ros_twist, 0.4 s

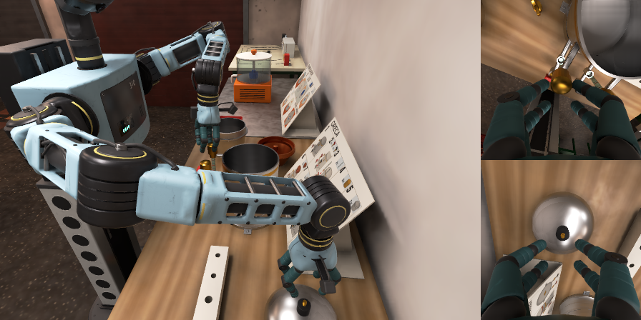R 589 -315 121, 1 0 -100, -99 -16 -1, 41, tips 19 -29 131, 19 28 131, -19 29 131, -19 -29 131. L 311 60 224, -11 -5 -99, 43 -90 0, 32, tips 19 24 131, 19 -24 131, -19 -24 131, -19 24 131. Base. Camera 492 -646 634, -9 83 -55, 100 10 -2

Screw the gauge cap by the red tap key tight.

right_twist: {linear: {x: 0.000, y: 0.000, z: 0.000}, angular: {x: 0.00, y: 0.00, z: 0.00}}
right_gripper: {position: 0.041}
right_thumb: {thumb_x: 0.000, thumb_y: 0.000, thumb_z: 0.000}
right_index: {index_x: 0.000, index_y: 0.000, index_z: 0.000}
right_middle: {middle_x: 0.000, middle_y: 0.000, middle_z: 0.000}
right_ring: {ring_x: 0.000, ring_y: 0.000, ring_z: 0.000}
left_twist: {linear: {x: 0.030, y: -0.019, z: 0.001}, angular: {x: -0.02, y: 0.01, z: 2.06}}
left_gripper: {position: 0.032}
left_thumb: {thumb_x: 0.000, thumb_y: 0.000, thumb_z: 0.000}
left_index: {index_x: 0.000, index_y: 0.000, index_z: 0.000}
left_middle: {middle_x: 0.000, middle_y: 0.000, middle_z: 0.000}
left_ring: {ring_x: 0.000, ring_y: 0.000, ring_z: 0.000}
cmd_vel: {linear: {x: 0.000, y: 0.000}, angular: {z: 0.000}}
